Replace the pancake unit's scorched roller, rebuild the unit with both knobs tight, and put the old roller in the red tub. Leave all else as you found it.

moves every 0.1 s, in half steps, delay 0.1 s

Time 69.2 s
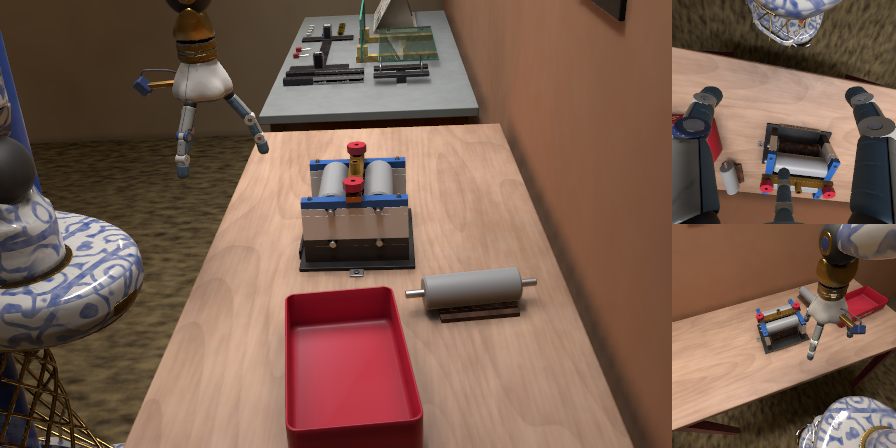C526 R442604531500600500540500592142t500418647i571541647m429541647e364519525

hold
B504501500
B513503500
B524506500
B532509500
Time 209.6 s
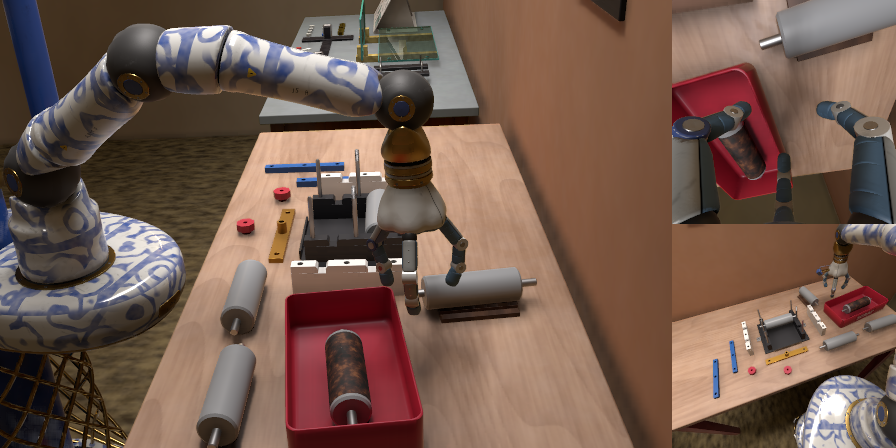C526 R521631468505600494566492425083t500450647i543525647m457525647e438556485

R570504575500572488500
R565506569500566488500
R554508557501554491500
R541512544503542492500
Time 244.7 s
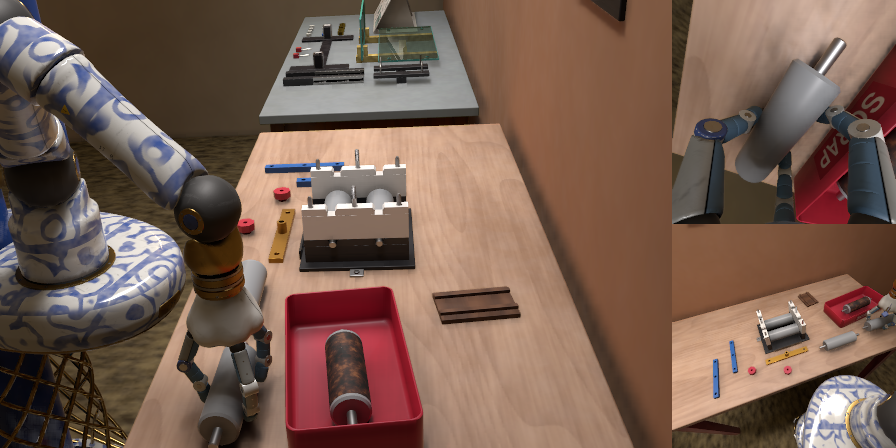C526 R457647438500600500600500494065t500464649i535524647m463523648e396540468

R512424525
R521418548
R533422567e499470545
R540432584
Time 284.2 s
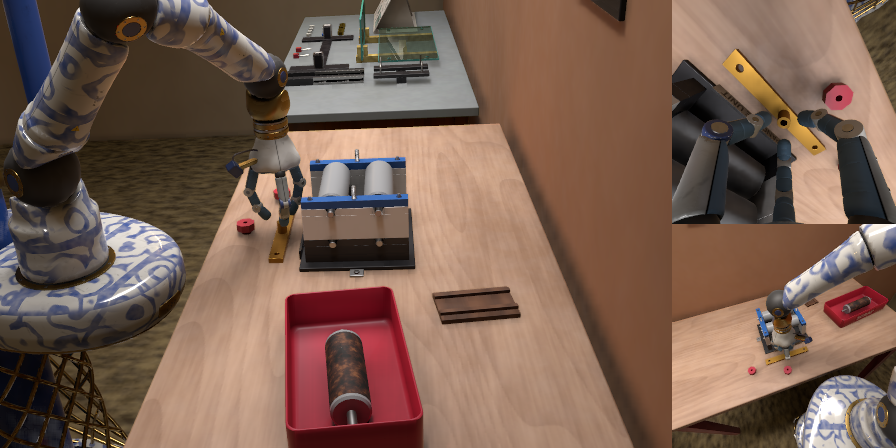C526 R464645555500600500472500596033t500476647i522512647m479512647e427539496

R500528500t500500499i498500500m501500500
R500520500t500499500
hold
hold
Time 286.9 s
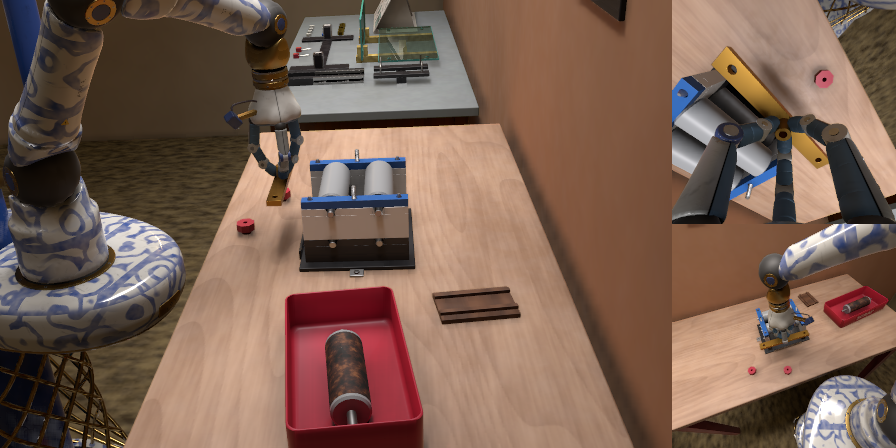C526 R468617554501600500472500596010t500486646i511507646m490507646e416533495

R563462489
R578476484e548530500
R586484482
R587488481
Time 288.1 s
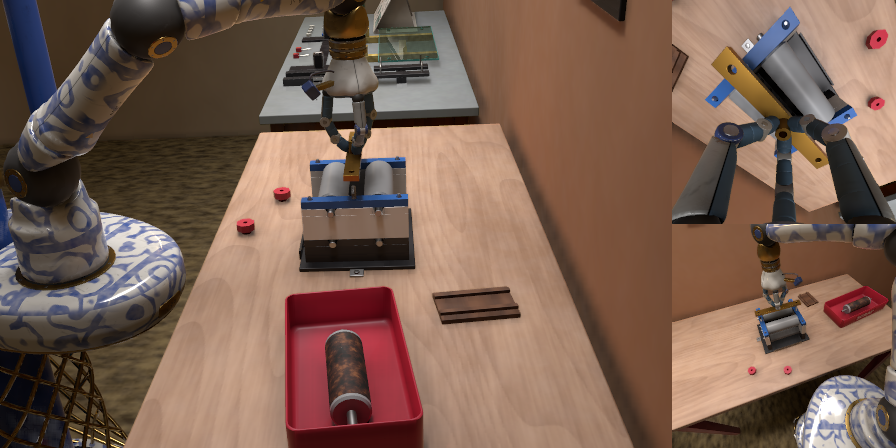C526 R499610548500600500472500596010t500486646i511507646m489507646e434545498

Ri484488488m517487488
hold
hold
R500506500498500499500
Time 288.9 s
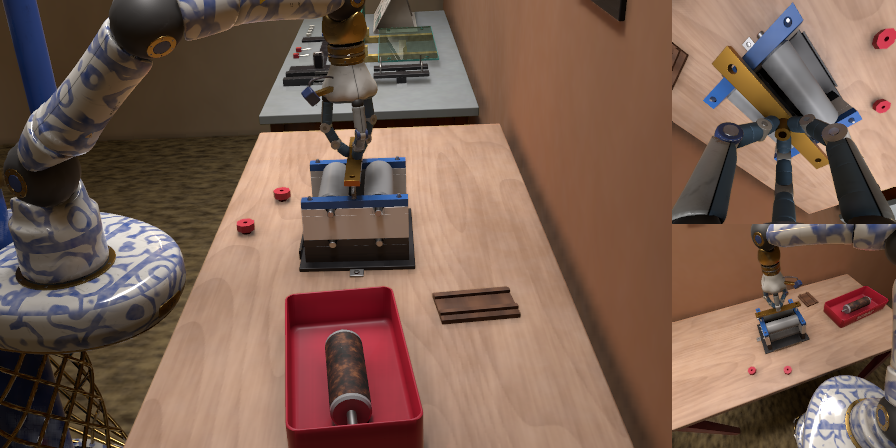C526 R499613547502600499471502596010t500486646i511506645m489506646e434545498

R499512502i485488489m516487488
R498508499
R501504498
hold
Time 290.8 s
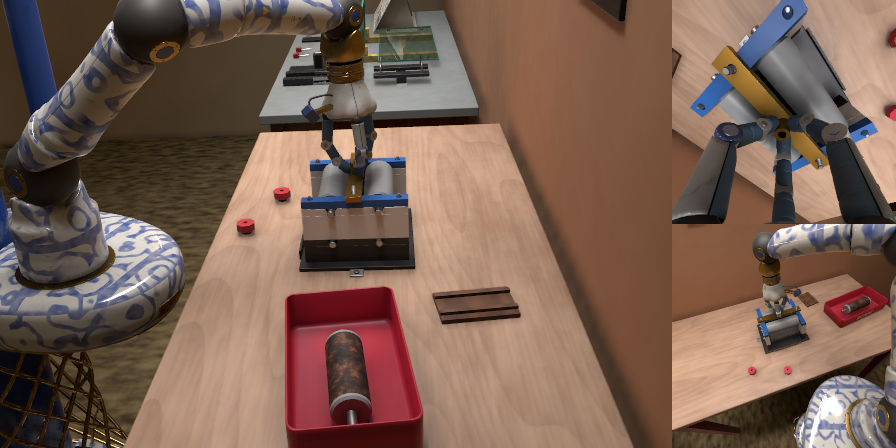C526 R499620548504600497471504596013t500484647i512506646m488507646e435546497

Rt500501500i499500500m501500500
Rt500499500i501500500m499500500
Rt500499500i501501500m499501500
R500500500t500498499i502501499m498501499
R500498500t500498499
R500488500t500491499i508505500m491505500
R498474499t500488500i512507501m488507501
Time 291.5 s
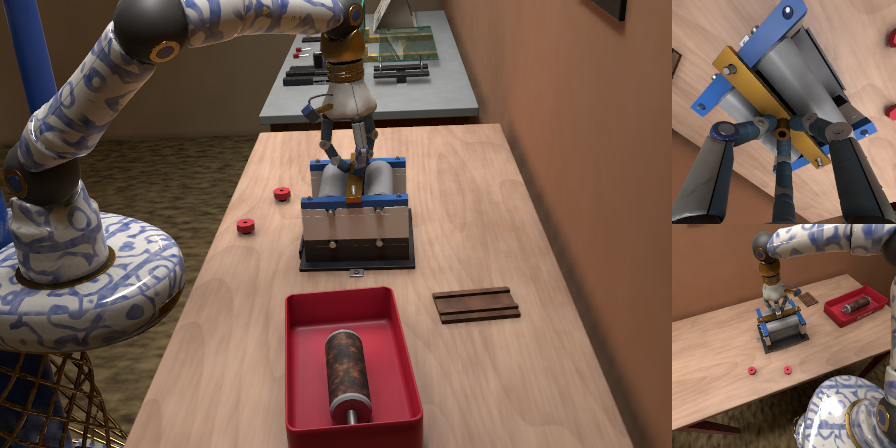C526 R499619548504600497471504596021t500480646i515508645m485509646e435546497

R497460501500498500500
R497452505500496500500
R483462522502490501500
R468478541501480503500
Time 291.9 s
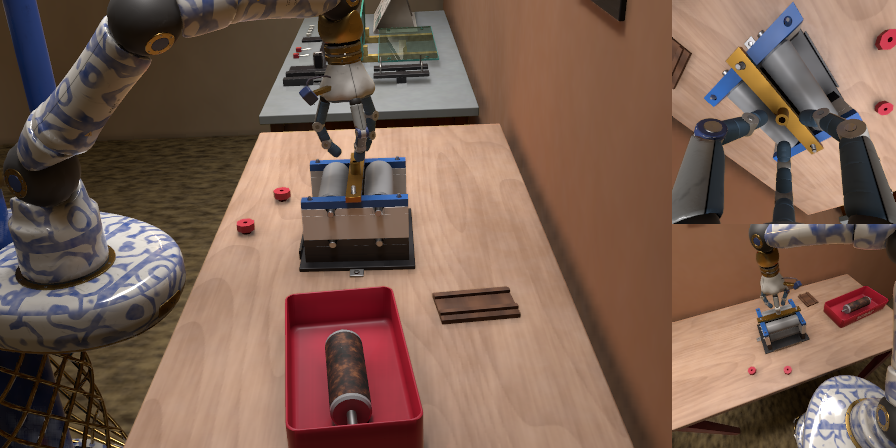C526 R497611550504600497468504595042t500470646i525514646m475514647e432543499

R451498564499468502500
R438512579501460503500e503498517
R431520586501456503500e511504519
R432524585499456504500
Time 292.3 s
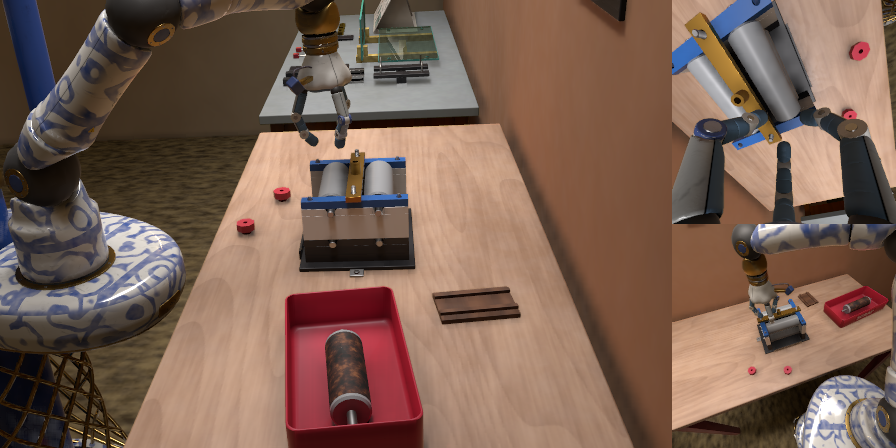C526 R485612565503600498444504583043t500470646i526514646m475514647e433542502

R432528589502454504500
R433530588502456504500
R433534583502458504500
R437542581502460504500
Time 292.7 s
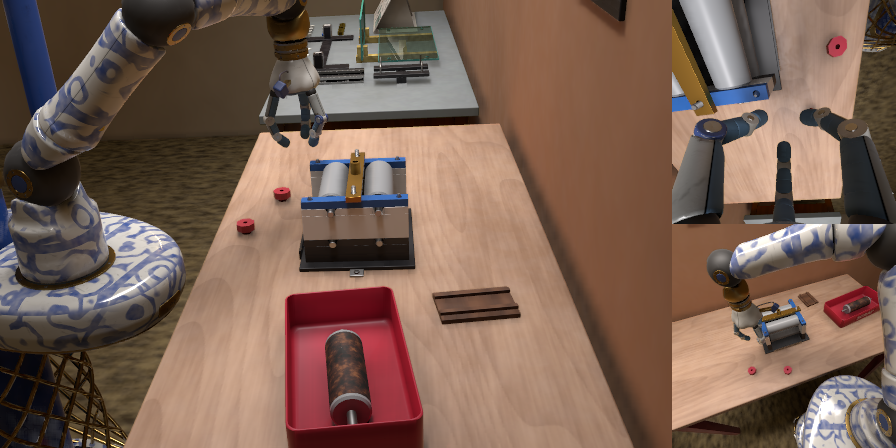C526 R471619583501600499420502560043t500470646i526514646m475514647e437544510

R450562565503466502500e532530535
R463580550502474501500e535536530
R476584530502484501500e532536524
R486576517502492501500e525530516
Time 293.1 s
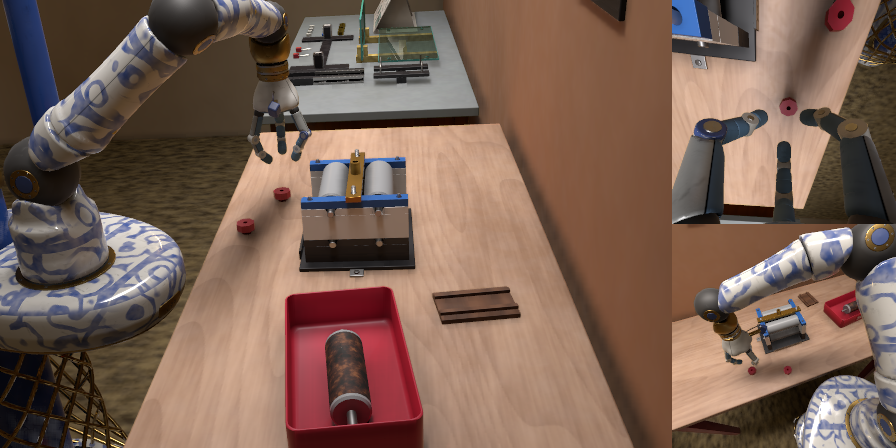C526 R462634594500600500410500544043t500470646i526514646m475514647e443551518

R494556506e518522509
R499538502
R499522502
R500510500
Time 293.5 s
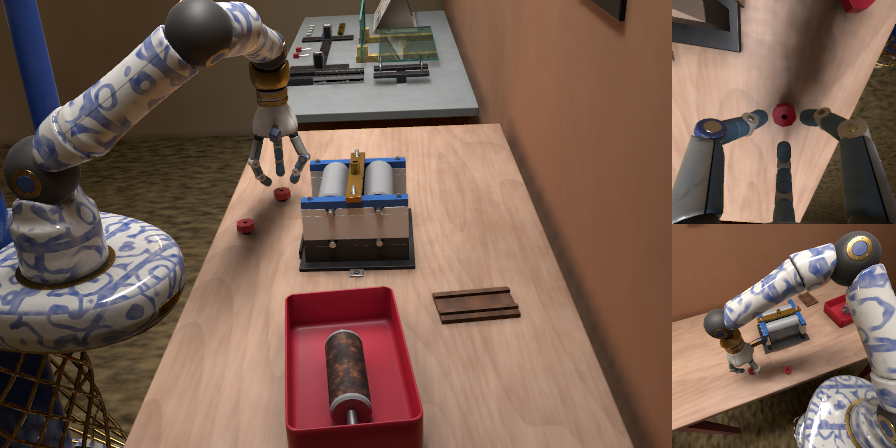C526 R462643595500600500410500543043t500470646i526514646m475514647e446554519

hold
hold
hold
R500506500
R498514499500498500500
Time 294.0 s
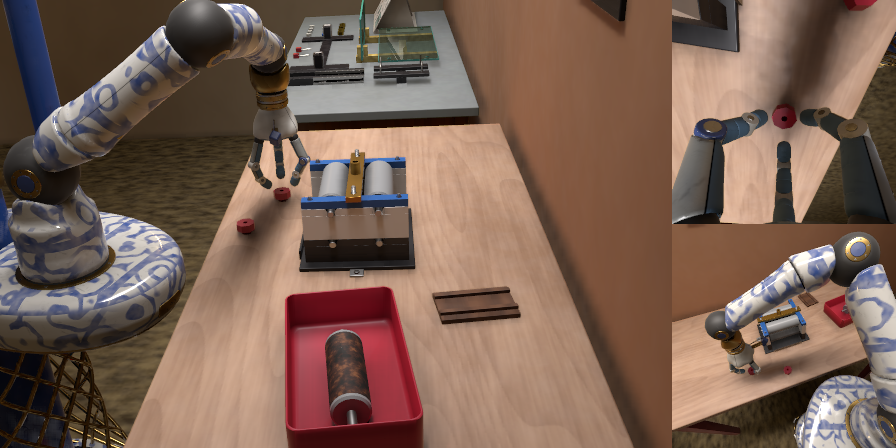C526 R462643595500600500410500543043t500470646i526514646m475514647e446555519

R498526499
R500532500
R500528500
R500520500
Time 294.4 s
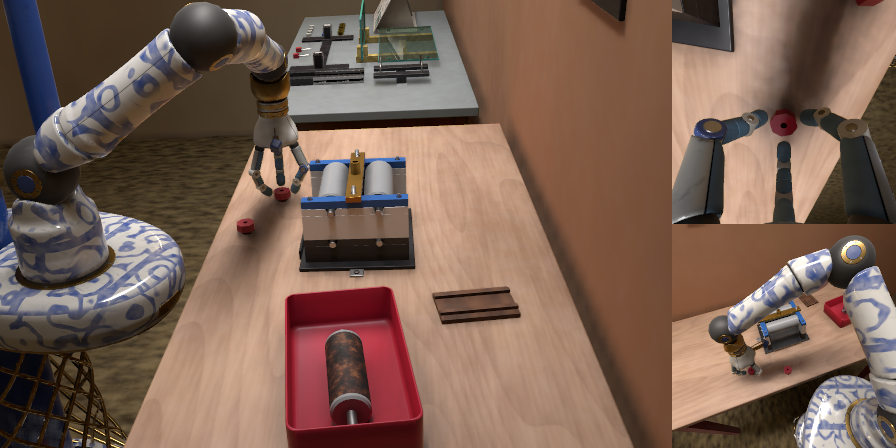C526 R462649595500600500409500542043t500470646i526514646m475514647e448557520

hold
hold
hold
Rt500504500i496498500m505497500
hold
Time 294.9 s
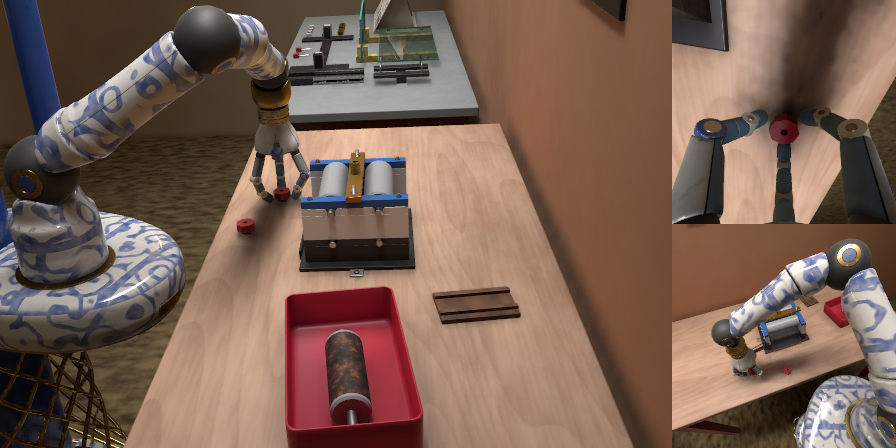C526 R462651595500600500409500542042t500470646i526514646m475514647e448557520

Rt500504500i496498500
Rt500504500i496498500m505497500
Rt500504500i496498500m505497500
Rt500504500i496498500
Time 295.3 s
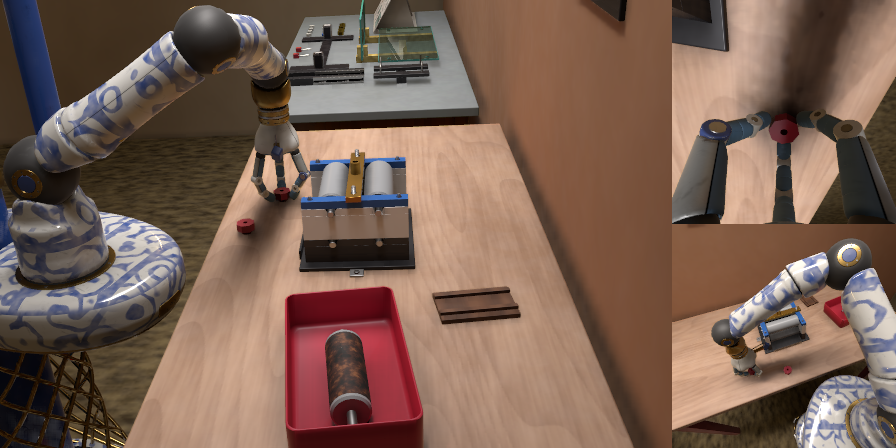C526 R462651595500600500409500542031t500476646i521512647m480511647e448557520

Rt500502499i496498498m504498498
Rt500506497i490495495m510494494
Rt500511495i485491492m516491491
Rt500513495i484491492m517491491
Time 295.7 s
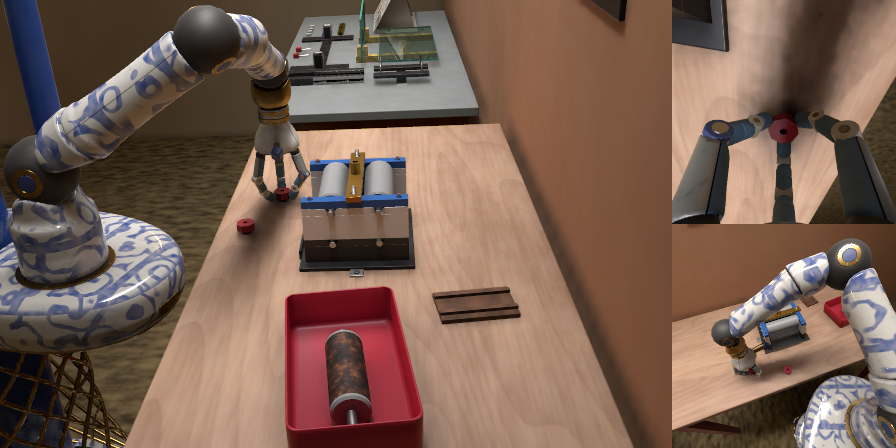C526 R462651595500600500409500542028t500477646i520511646m482510646e448557520

R500494500t500512495m516491492
R500482500i485492493m515491492
R501458498
R502430497500498500500e483476486
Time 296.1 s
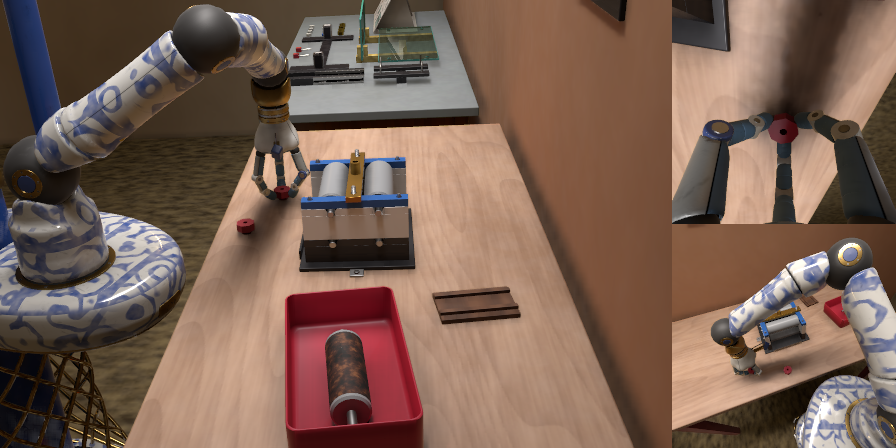C526 R462648595500600500409500542027t500477646i519511646m483510646e447555520

R511410491500492500500e480474480
R525398483500484500500e479476474
R540402471500474500500e484484470
R555410460500466500500e492494468
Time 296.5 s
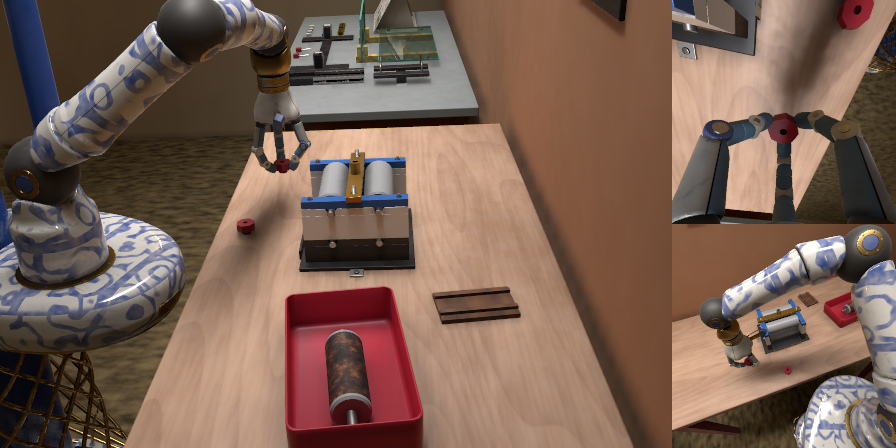C526 R465629592500600501406500534027t500477646i519511646m483510646e443550514

R572428449497456501500e504508469
R582446441497450501500e511520472
R588460438500446500500e516526472
R591468435500444500500e517530478
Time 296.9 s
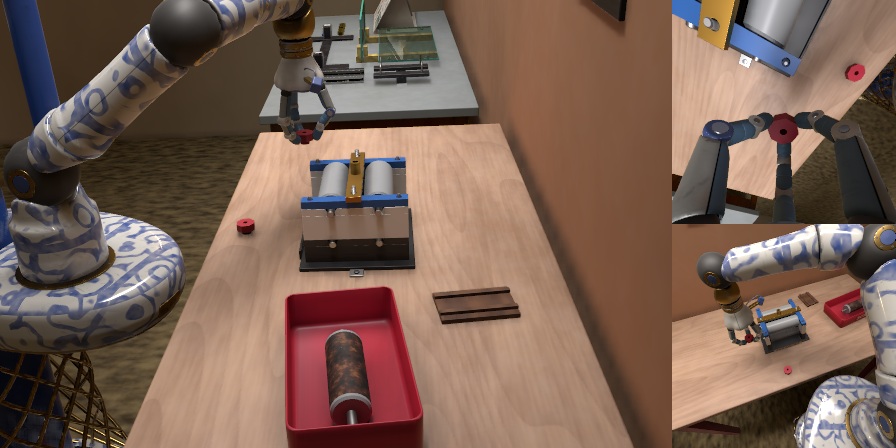C526 R480615582500600500400500503027t500477646i519511646m483510646e444554508

R581474443498448499500e518528488
R568482451498458499500
R551490462498468499500t500512495m514490493
R534496474498478499500
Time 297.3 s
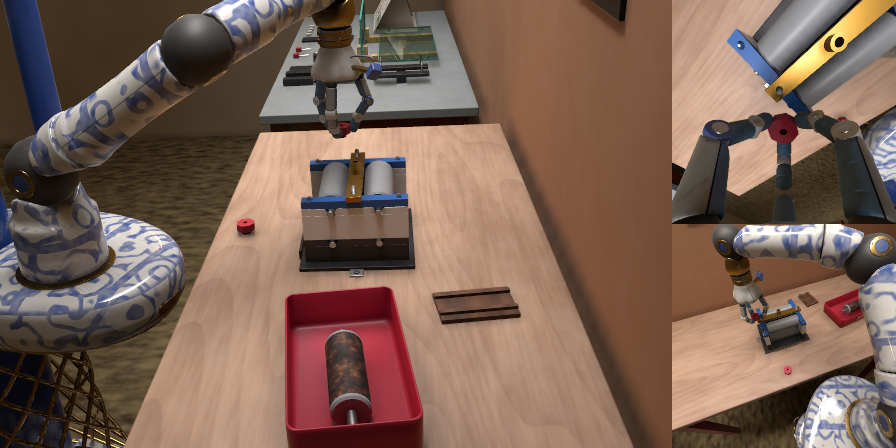C526 R496610570499600501405499469027t500477646i519511646m483510646e447559506

R520500487499488497500
R510502492499494497500
hold
hold
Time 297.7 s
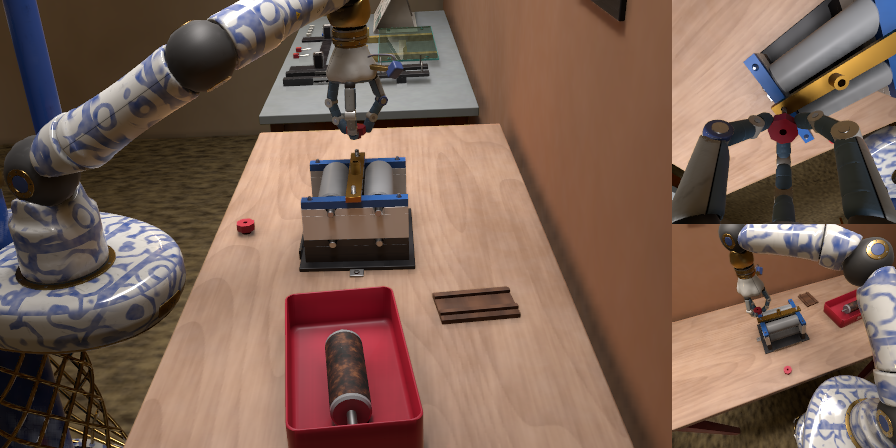C526 R500610568500600501408500461027t500477646i519511646m482510646e448559506

hold
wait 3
R500508500i486491493m515490492
R500516500
R500522500503500499500
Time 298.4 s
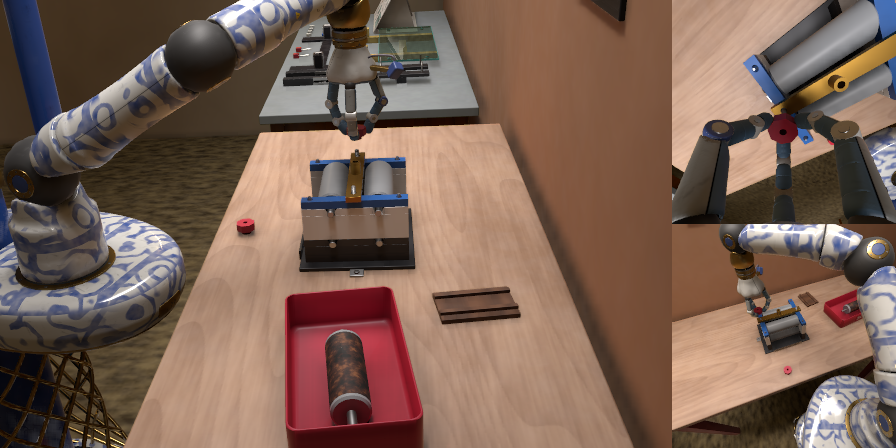C526 R500612568500600500408500461027t500477646i519511646m482510646e448560505

R497524501504500498500
R497522501
R500516500
R500512500
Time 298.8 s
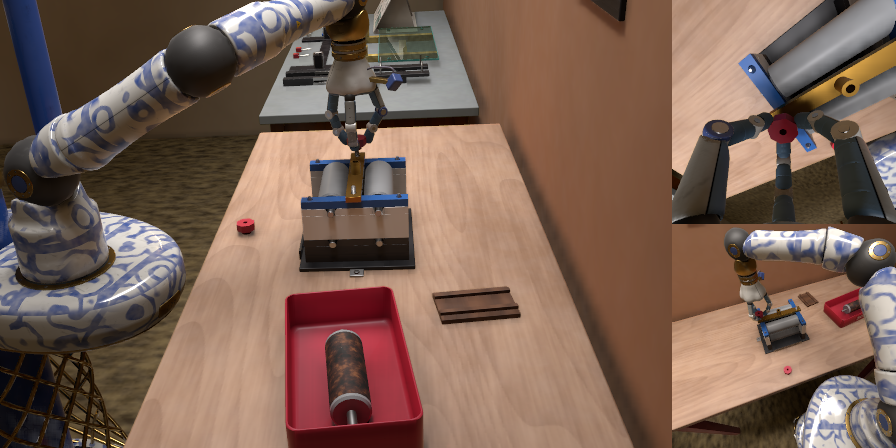C526 R500616568501600502408502461027t500477646i519511646m482510646e448561503

R500510500
R500506500
R500504500
hold
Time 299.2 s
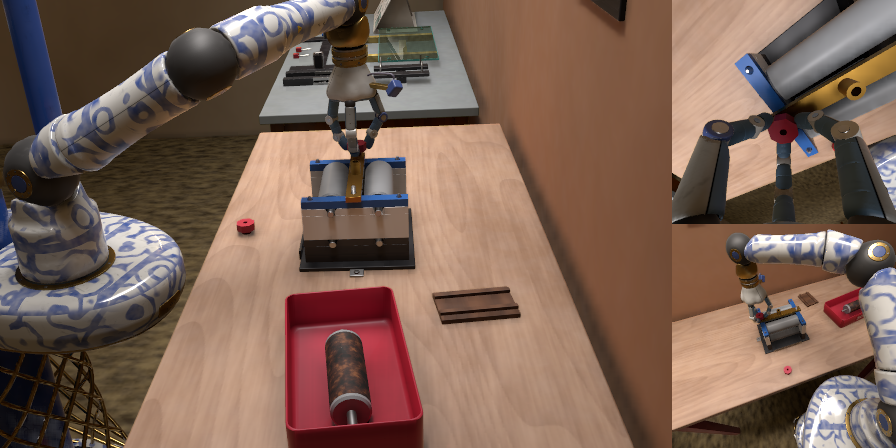C526 R500618568501600502408502461027t500477646i519511646m482510646e448561503

Ri487490493
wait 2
R500502500500520500500
R500502500500544500500e498496503
R502502501500574500500
R502502501500598500500
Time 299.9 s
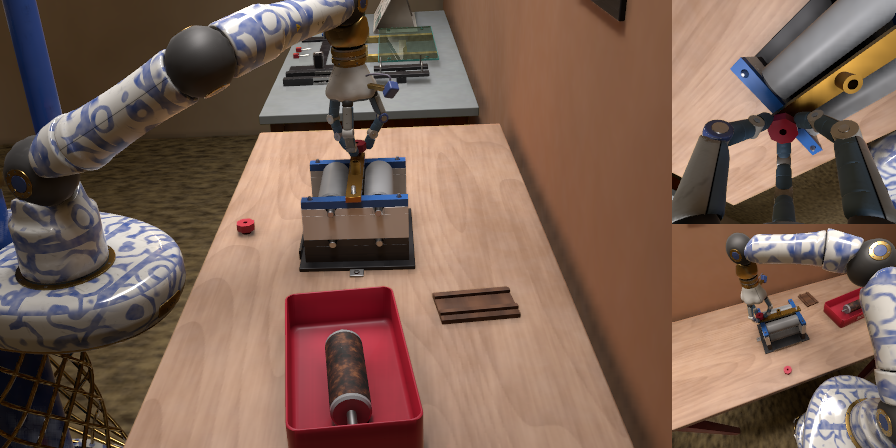C526 R500618568502600502402502481027t500477646i520510646m482510646e448560503

R502502501500610500500e487476513
R500502500500612500500
R500502500500612500500
R500502500500612500500e489478517
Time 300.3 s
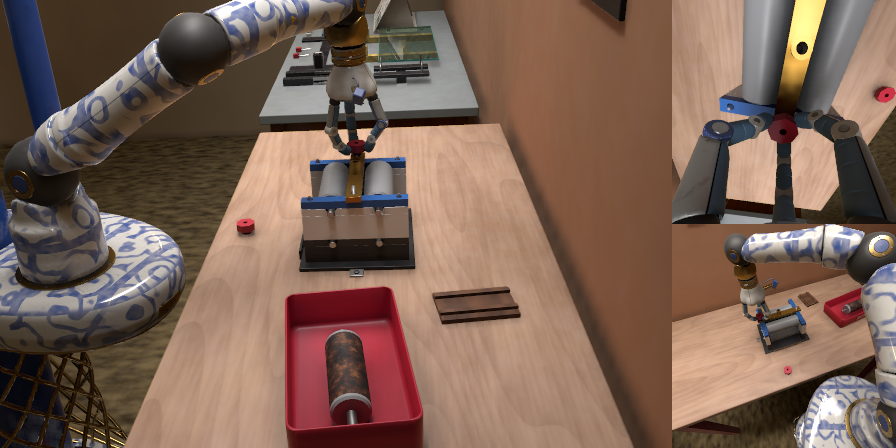C526 R500618568502600500417502556027t500477646i519510646m482510646e445554507

R500502500503612499500
R500502500503614499500
R500502500500612500500
R500502500499612502500e490486522
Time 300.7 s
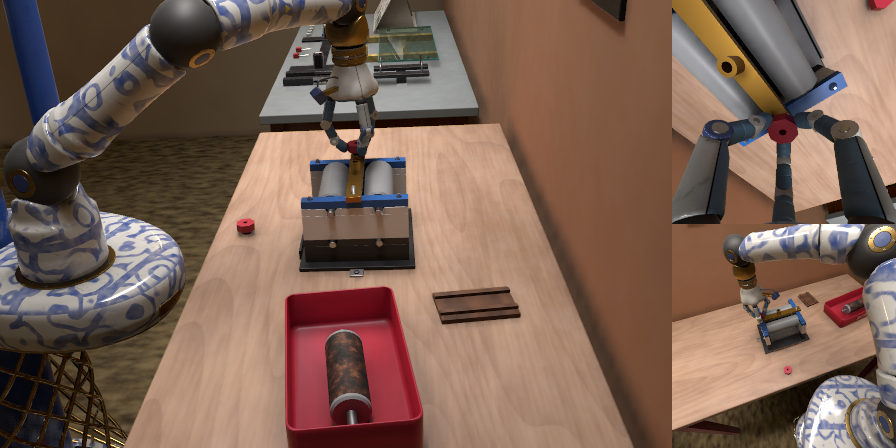C526 R500618568502600499484502599027t500477646i519510645m482510646e442550511

R500502500500612500500
R500502500502612501500
R498500499502612501500
R498500499500612500500t500513494i487492494m514489492e489488517
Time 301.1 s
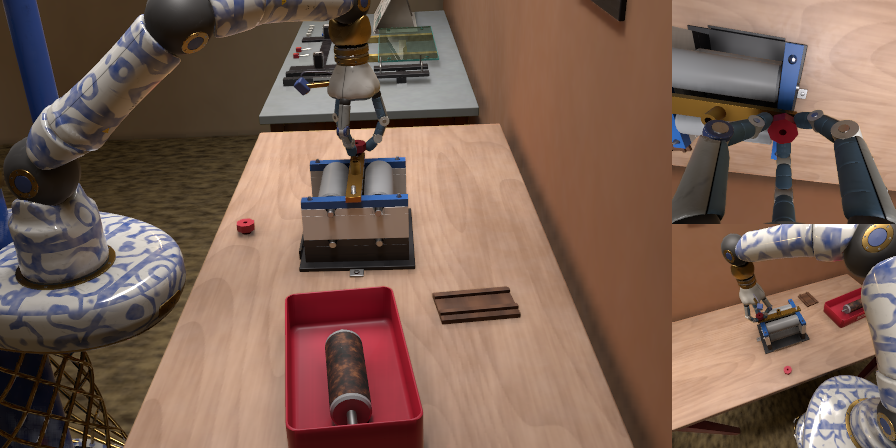C526 R500618568500600498560502580027t500477646i519510645m482510646e440547516

R498502499500612500500
R497500501501612498500
R499500502501610498500
R499500502500612500500
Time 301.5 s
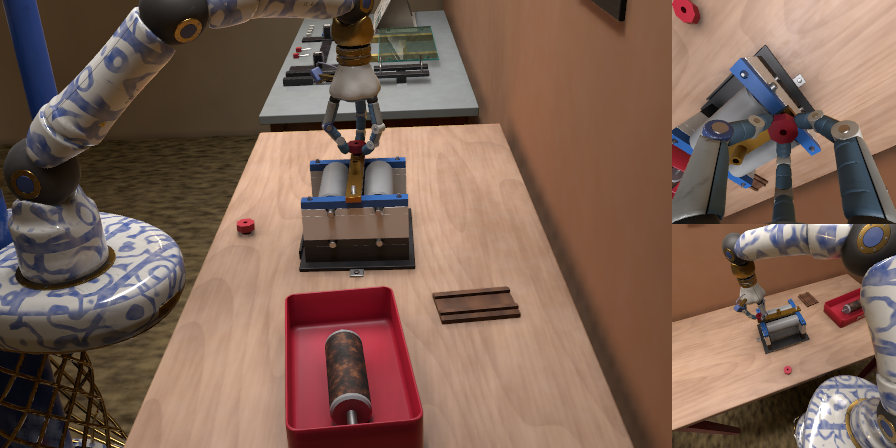C526 R500618568499600498599502511027t500478646i519511646m482510646e437544519

R497500501502612501500e490490515
R497500501502612501500
R497500501501610498500
R499500502500612500500
